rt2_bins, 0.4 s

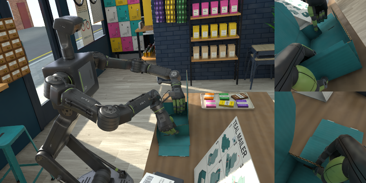R 587 -99 855, 48 32 -82, 13 -95 -30, 0, tips 16 36 123, 18 47 121, 6 45 62, -11 43 56, -22 41 51. L 569 131 853, 1 -24 -97, -17 96 -24, 21, tips 15 -33 122, 21 -67 125, 4 -70 125, -12 -80 122, -27 -84 109. Base. Camera 662 -1068 1523, -24 89 -40, 97 21 -12

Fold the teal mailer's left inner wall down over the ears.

0 128 128 128 128 128 128 255 128 128 128 128 128 128 128 128 128 128 128 128 128 128 128 128 128 125 155 128 128 246 128 124 127 127 131 127 128 130 128 128 131 127 128 128 128 128 128 128
